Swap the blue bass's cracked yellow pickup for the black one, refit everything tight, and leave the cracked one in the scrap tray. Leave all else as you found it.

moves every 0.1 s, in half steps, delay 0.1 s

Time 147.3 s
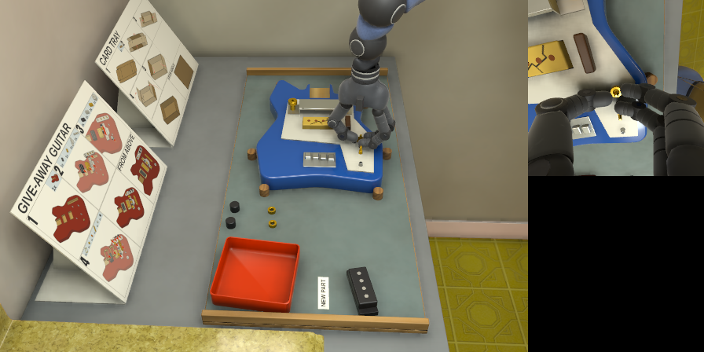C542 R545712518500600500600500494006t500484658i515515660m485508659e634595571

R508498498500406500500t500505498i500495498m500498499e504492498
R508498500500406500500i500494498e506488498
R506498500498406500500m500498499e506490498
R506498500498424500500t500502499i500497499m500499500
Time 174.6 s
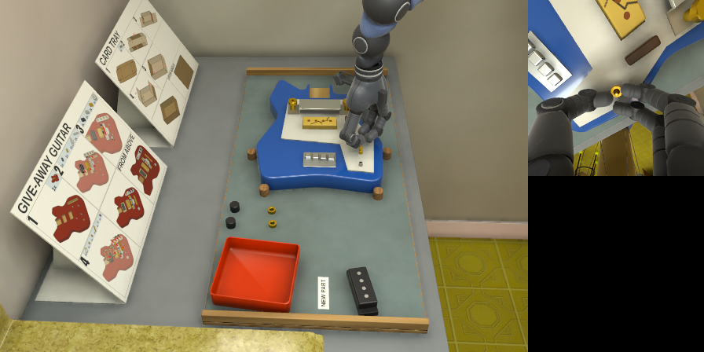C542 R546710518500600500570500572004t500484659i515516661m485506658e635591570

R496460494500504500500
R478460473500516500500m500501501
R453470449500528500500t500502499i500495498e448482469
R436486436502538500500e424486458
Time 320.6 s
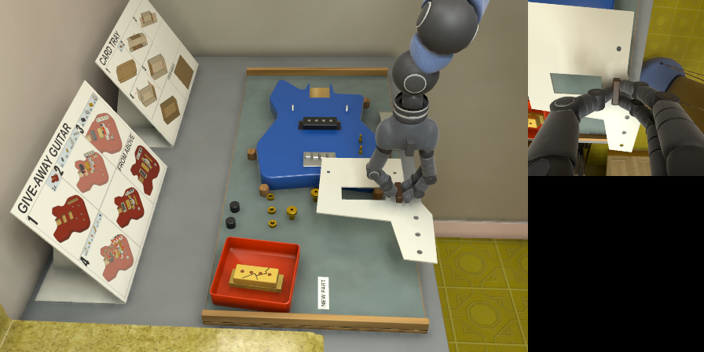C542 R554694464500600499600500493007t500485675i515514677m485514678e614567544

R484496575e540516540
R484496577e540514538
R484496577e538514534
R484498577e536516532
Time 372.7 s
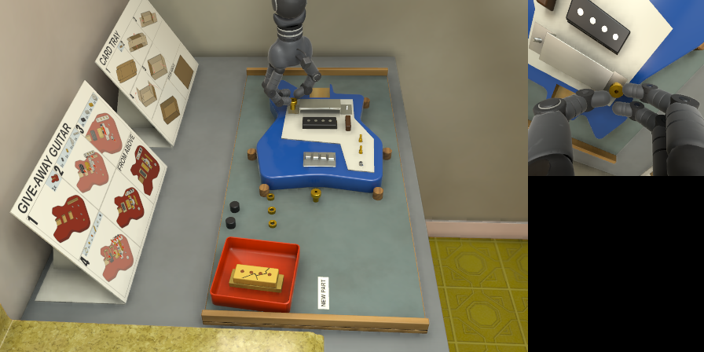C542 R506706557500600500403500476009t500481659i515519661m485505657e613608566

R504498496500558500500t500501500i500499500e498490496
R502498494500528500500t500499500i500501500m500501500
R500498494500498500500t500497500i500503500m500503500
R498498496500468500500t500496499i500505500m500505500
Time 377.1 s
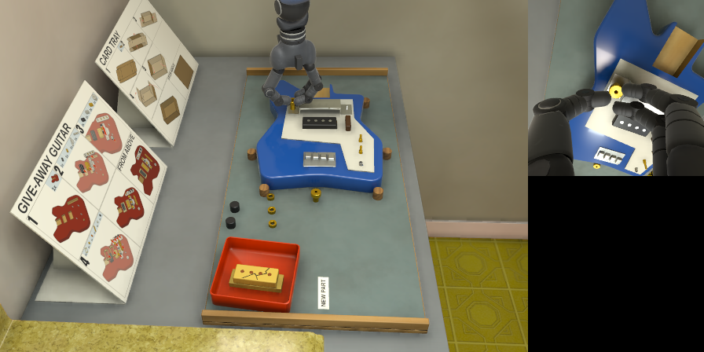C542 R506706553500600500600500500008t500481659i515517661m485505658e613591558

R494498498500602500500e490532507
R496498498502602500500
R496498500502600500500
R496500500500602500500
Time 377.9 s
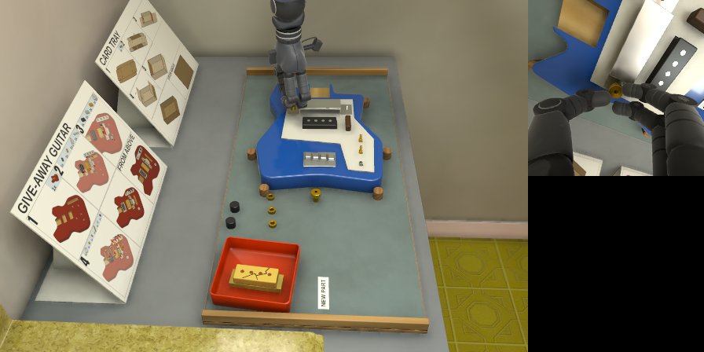C542 R505706555499600500513500401008t500481659i515517661m485505658e612602563

R502500502500596498500
R502500502502598500500
R502500502502598500500
R504500500500596500500e498522506
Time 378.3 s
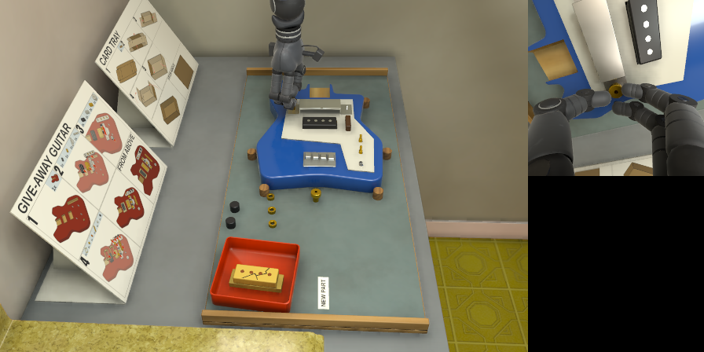C542 R505706556500600500443500418008t500481659i515517661m485505658e612607565

R504500500500598500500
R506500500500596500500e498516504
R506500498500594500500e498508502
R506500498502582500500t500504498i500495498e498502500
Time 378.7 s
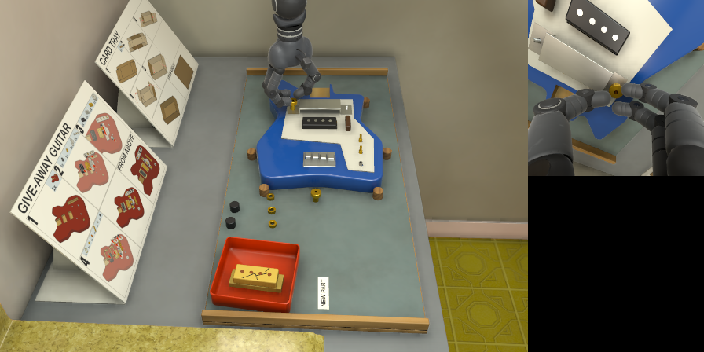C542 R506706557500600500401500484008t500481659i515517661m485505658e613609566

R504500496502558500500t500501500i500499500e494488494
R502500496500528500500t500499500i500501500m500501500
R500498496500498500500t500497500i500503500m500503500
R498498498500468500500t500496499i500505500m500505500
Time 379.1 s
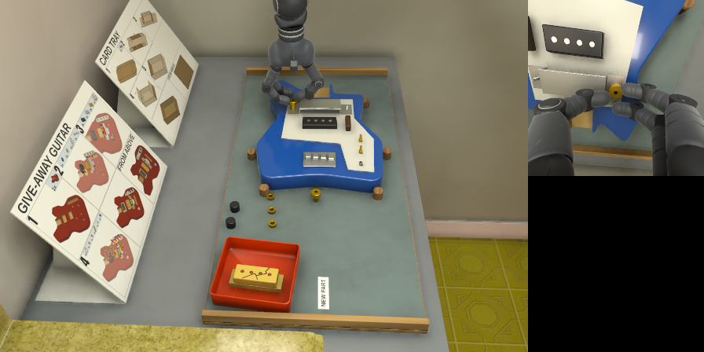C542 R506706557500600500400500500009t500480659i515518661m485506658e614607565

R496496496500434500500t500494500i500507500m500510501
R496496494500412500500t500497500i500502500m500512502
R496496494500402500500t500501500i500500499m500511502
R496496494500402502500t500502500e489482487
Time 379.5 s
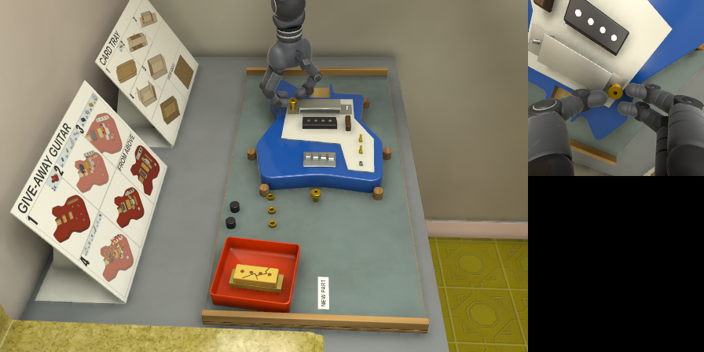C542 R505706556500600500423500436022t500477659i515522661m485519660e612604564

R498496494500402502500
R500494492500402500500
R500496492500402500500
R498496492500402500500e493478486
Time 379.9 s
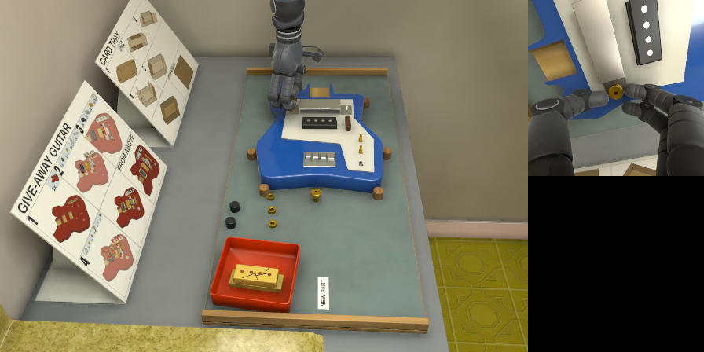C542 R505706555500600500477500403021t500477659i515522660m485521660e612600562

R500496492500402500500e493478486
R503494490500402500500e495480488
R504496492498400500500e497480488
R506498492498398500500e497480488
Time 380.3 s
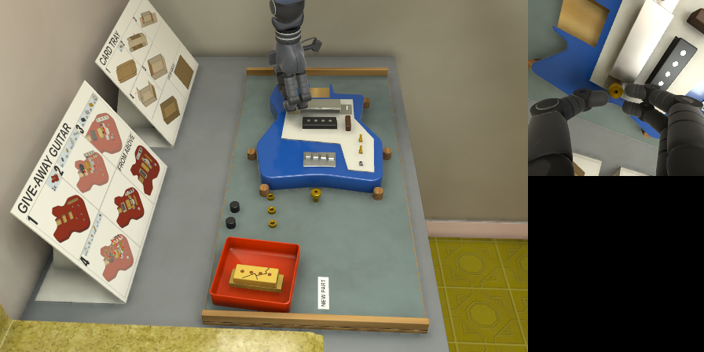C542 R505706554500600500558499419021t500477659i515522660m485521660e611594559

R506496494500398502500e499478488
R506496494500398502500
R508496494500398500500
R508498496500398500500e495476484
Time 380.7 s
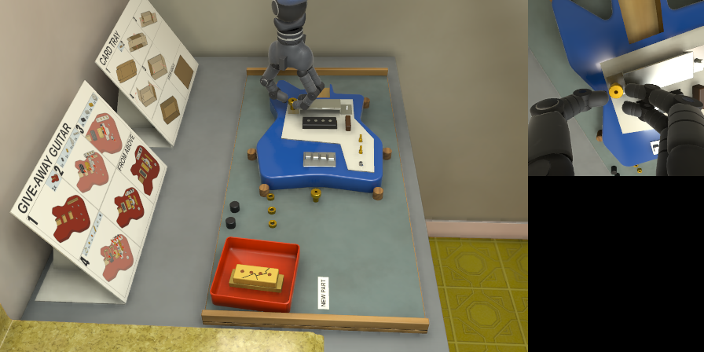C542 R506706553500600500598500483021t500477659i515522660m485521660e612588556

R508496498498400502500e497470482
R508494498498398502500e497472482
R508494500500396500500
R508496502500398500500
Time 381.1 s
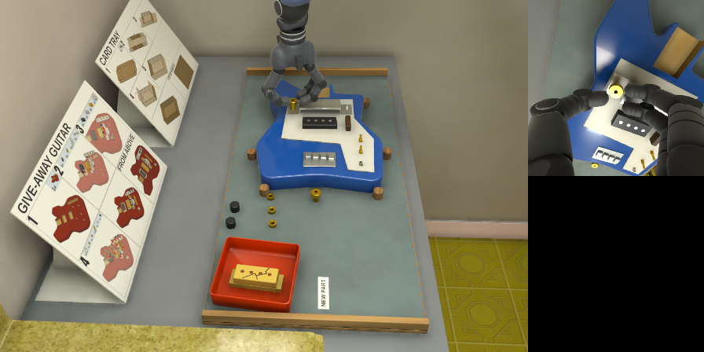C542 R507706554500600500588500548021t500477659i515522660m485521660e612580551

R504496502500400502500
R504498502500404502500e494492492
R504496502500406500500t500502500i500498500m500498500e496504500
R504496502500428500500t500506500i500495500m500495500e496512504
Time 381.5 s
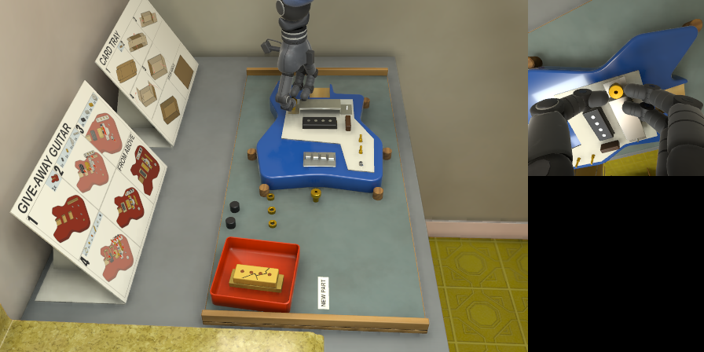C542 R508706555500600500526500597020t500478659i515521660m485520660e612576549

R502496500500460500500
R502496498500484500500i500495500m500495500e496512506
Rt500499499i500495500m500495500
R502498500t500498499i500499499m500495500
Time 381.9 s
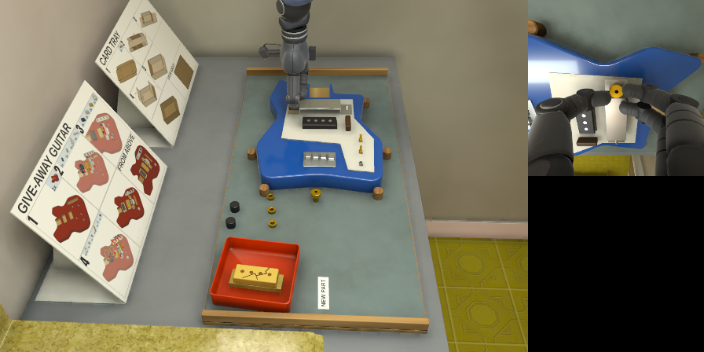C542 R508706555500600500514500599013t500481660i515518661m485515660e612577550

R502498498500500500500i500500499m500495500
Rm500495500
Rm500495500
R500496498500504500500t500503499i500497499m500499499
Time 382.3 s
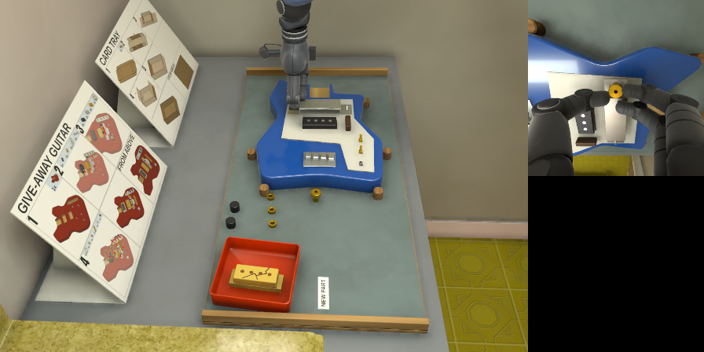C542 R508706555500600500514500599012t500479659i515518660m485509660e612577550

R500496498500512500500t500507497i500494498m500498498e497522512
R500496496500528500500t500510496i500492497m500496497
R500498494500558500500t500510495i500491496m500495497
R498498492502584500500
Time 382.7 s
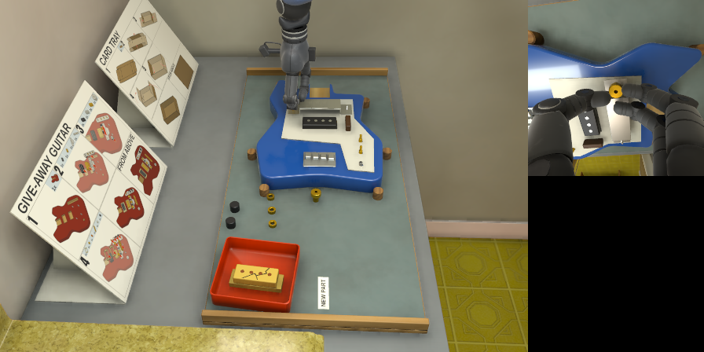C542 R508706554500600500544500590008t500481659i515518661m485504657e613581553

R498498494502594500500t500510495i500489496
R496498494500596500500
R496498494500596500500i500489495
R496500496500588498500e491530510
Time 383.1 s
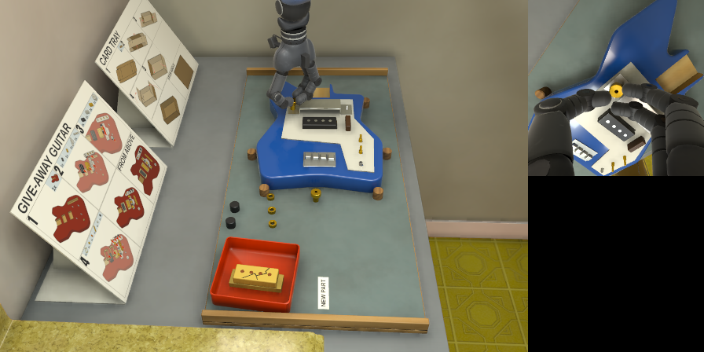C542 R507706553500600500592500540007t500482659i515518661m485503656e613588557

R504496500500464500500
R506496500
hold
Rt500510494i500488494m500498500
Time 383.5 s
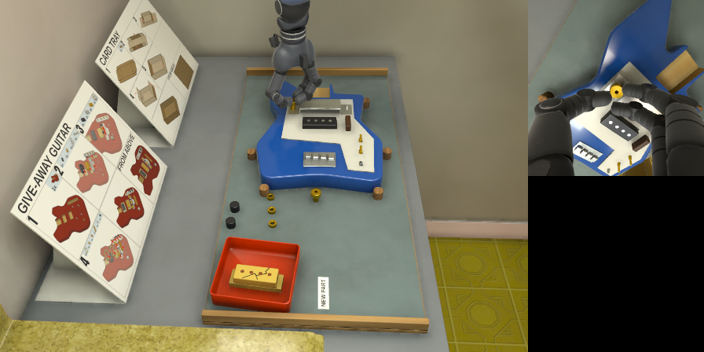C542 R507706554500600500580500560006t500482659i515518661m485503656e613586556

hold
R502496496500502500500t500515491i500484492m500495498
R502496496500510500500t500518489i500481490m500493496e496520508
R502498496500520500500t500518488e497534516
R502498496500528500500t500519488i500478489m500495498
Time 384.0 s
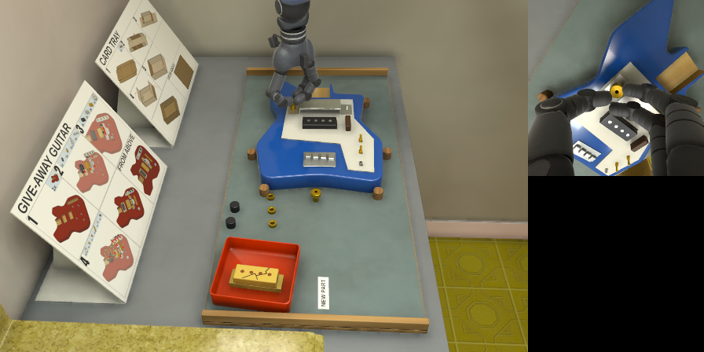C542 R507706554500600500583500555003t500483660i515518662m485498654e614589558

R502498496500528500500
R502496498500492500500
hold
Rt500520487i500477487m500496498
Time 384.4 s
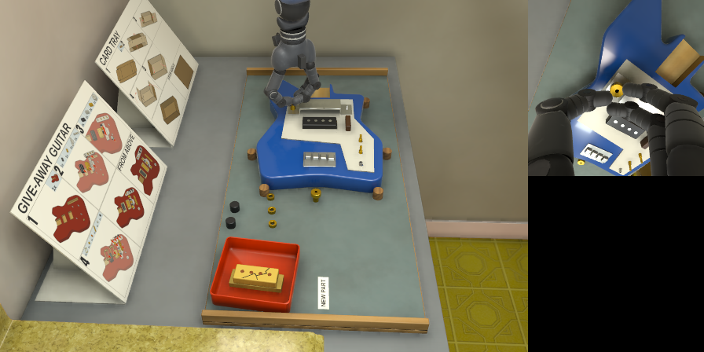C542 R507706553500600500586500551002t500483660i515519663m485497655e614590559

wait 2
R502500498t500514492i500484492m500497498
Rt500503498i500496498m500499499
R502498498t500499500i500501500m500501500
R502496498t500497500i500503500m500503500
R502482492502500500500t500496500i500505500m500504500
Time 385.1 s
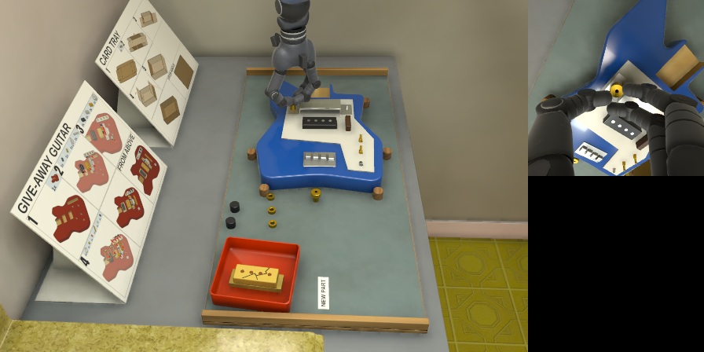C542 R507706553500600500586501551004t500482660i515519662m485498655e614590559

R503470480502504500500t500499500i500501500m500501500
R507476450500510500500t500495499i500506499m500517503
R510490422500516498500t500494498i500506498m500520503
R511496408500522498500t500495499i500504498m500520504e486500491
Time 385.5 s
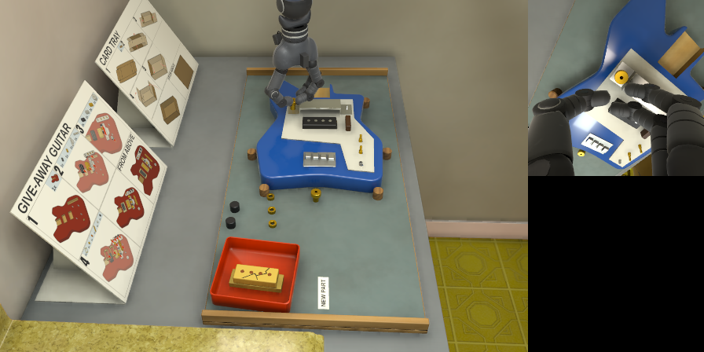C542 R509702542500600501590500543022t500476659i515526661m485514658e614588558

R512496403500524500500i500499499m500513503e487498489
R514496401500522500500
R516496399498522500500
R514496401498524500500
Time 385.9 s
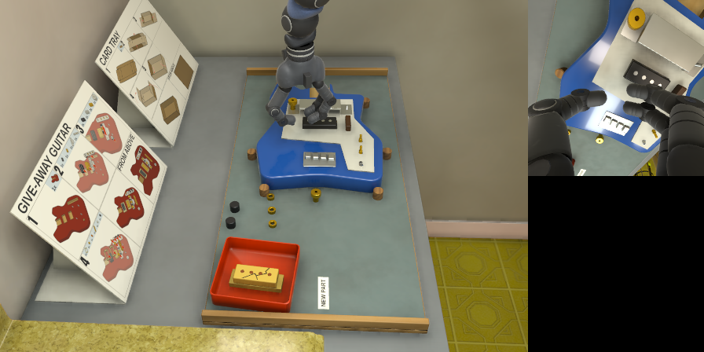C542 R511702523500600501596500528026t500475659i515524661m485523660e611587555

R514498399498524498500
R514498399500522498500e469502478
R514498401500522500500e469498476
R514496403500522500500e469502478
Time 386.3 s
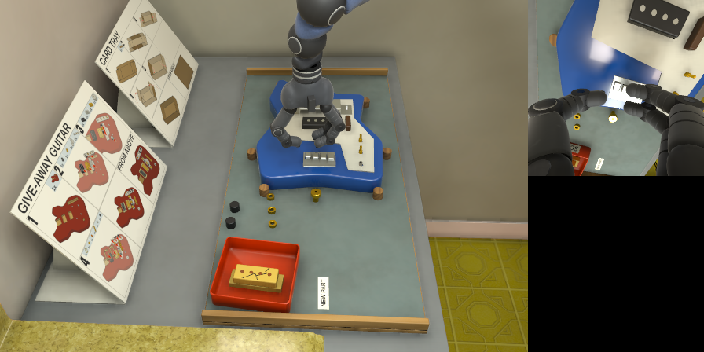C542 R513702501500600501599500511026t500475659i515524660m485523660e605587551

R514498403498522500500e467506478
R513508413498520500500
R510520428498518500500
R507534454
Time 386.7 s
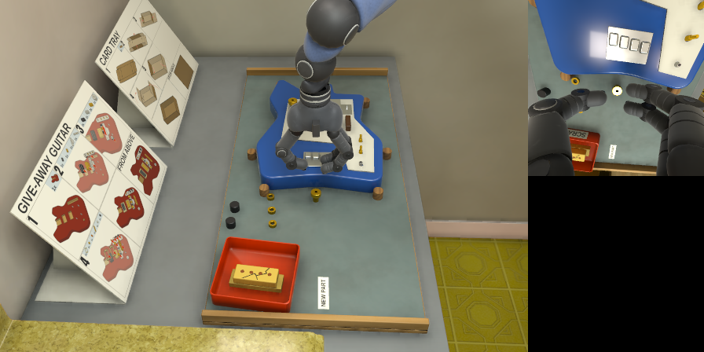C542 R515704483500600501600500495026t500475659i515524660m485523660e598588546

R503542476500504500500
R505540490
R502528496
R502512498498500500500
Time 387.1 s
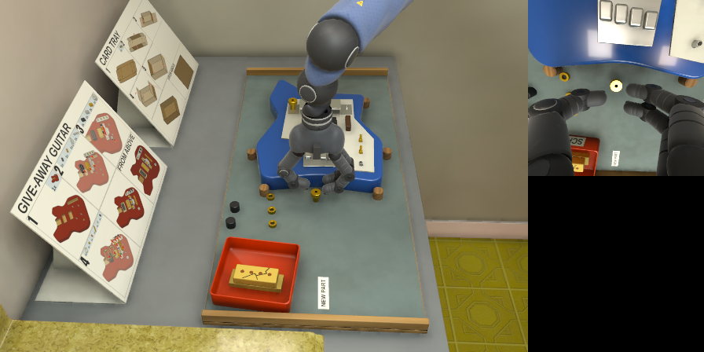C542 R516713480500600501600500493026t500475659i515524660m485523660e595593546

hold
hold
hold
R500500498
R500504500
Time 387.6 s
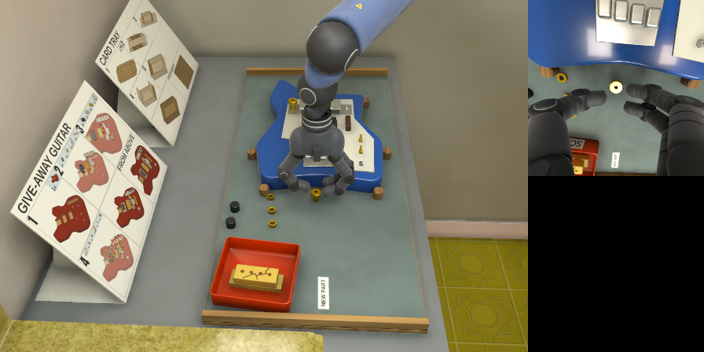C542 R516714480500600500600500493026t500475659i515524660m485523660e595594546

R502506500t500502500i500498500m500499500
R502508498
R500508498e496504498
R500508498
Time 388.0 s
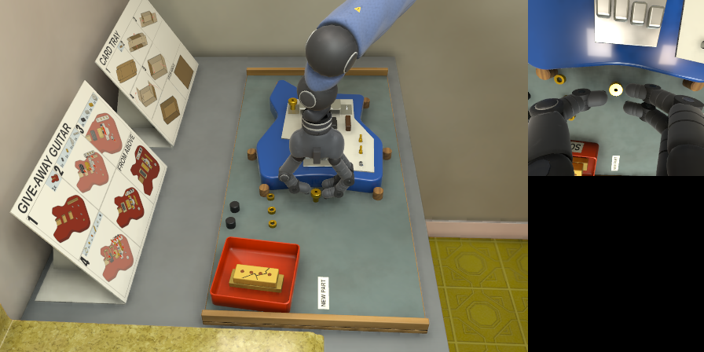C542 R516716480500600500600500493024t500476659i515522660m485522660e594595546

R500506496
R502508498
R502504498
R502500498
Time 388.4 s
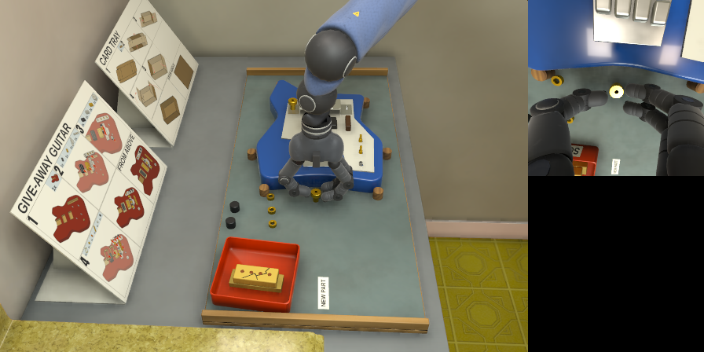C542 R516718480500600500600500493023t500477659i515522660m485522660e594596546

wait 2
Rt500504500i500495500m500495500
hold
Rt500504500i500495500m500495500
Rt500504500i500494500m500495500
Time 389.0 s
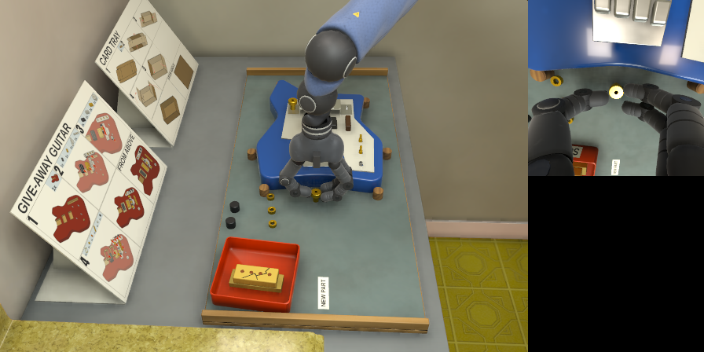C542 R516718480500600500600500493016t500480659i515518660m485518660e594596546

Rt500500499i500499499m500495500
Rt500498499i500500499m500495500
Rm500495500
Rm500495500
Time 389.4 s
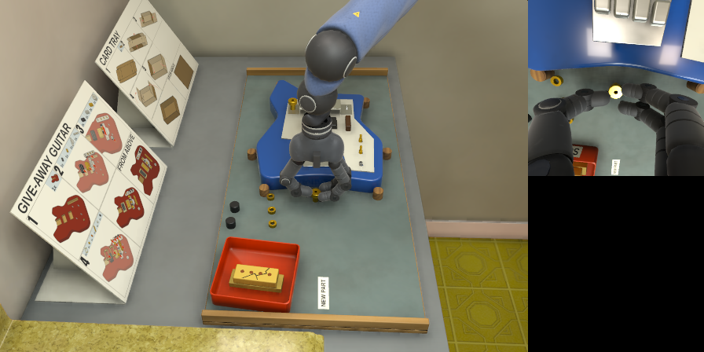C542 R516718480500600500600500493013t500479658i515517660m485512660e594596546

Rm500495500
Rt500502500i500499500m500500499
Rt500505499i500497499m500499499
Rt500506500i500495500m500498500
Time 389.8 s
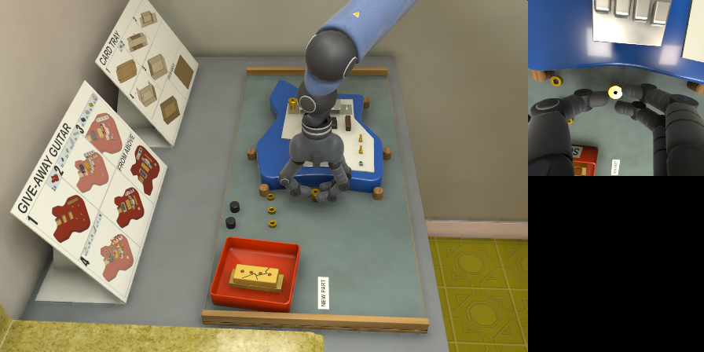C542 R516718480500600500600500493011t500479658i515517660m485509660e594596546

Rt500501500i500499500m500500501
Rt500503498i500497498m500499499
Rt500505497i500495497m500498498
Rt500506497m500497498
Rt500506497i500494497
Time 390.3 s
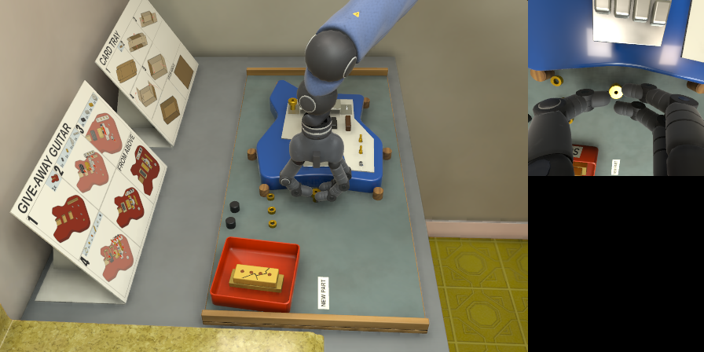C542 R516718480500600500600500493008t500481659i515518660m485506658e594596546

Rt500507497i500493497m500497499
hold
Ri500492497
hold
R502488498
